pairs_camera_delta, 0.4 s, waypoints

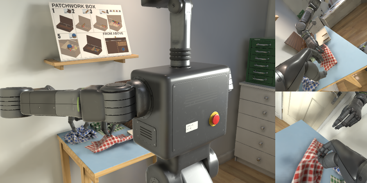R -147 219 1288, 0 97 24, -81 14 -57, 0, tips 17 44 121, 24 57 124, 5 54 123, -10 43 56, -22 42 51. L -273 173 1168, 13 94 33, -80 29 -52, 34, tips 15 -22 124, 23 -71 126, 6 -71 125, -10 -40 66, -22 -39 60. Base. Camera 604, -2 -97 -26

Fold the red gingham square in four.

R: position x=+8 y=+5 z=-9 grip=+1 thumb thumb_x=+0 thumb_y=+8 thumb_z=-3 index index_x=-1 index_y=-6 index_z=-2 middle middle_x=+0 middle_y=-3 middle_z=-2 ring ring_x=+0 ring_y=+0 ring_z=+0 little little_x=+1 little_y=-1 little_z=+0 | L: grip=+1 thumb thumb_x=+0 thumb_y=+0 thumb_z=+0 index index_x=+0 index_y=+0 index_z=+0 middle middle_x=+0 middle_y=+0 middle_z=+1 ring ring_x=+0 ring_y=+1 ring_z=+0 little little_x=+1 little_y=+0 little_z=-1 | base forward=+0 left=+0 turn_left=+0.0
